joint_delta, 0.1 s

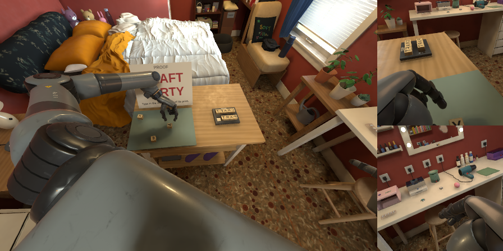R joints 4 138 -17 144 -130 64 10, 420 -409 1080, 76 -4 -65, -10 -99 -6, 96, tips 17 -13 122, 29 106 123, 6 107 125, -18 107 121. L joints 30 78 -52 91 128 -63 -45, 439 322 857, -47 -24 -85, -57 81 8, 21, tips 17 -21 123, 26 -72 125, 6 -44 75, -13 -40 67. Torso joints 708. Base. Head 27 58. Camera 112 32 1449, 48 25 -84, 46 -89 0

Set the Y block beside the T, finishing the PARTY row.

L497500499502498504500499t500500500i500500500m500500500r500500500 B500500500
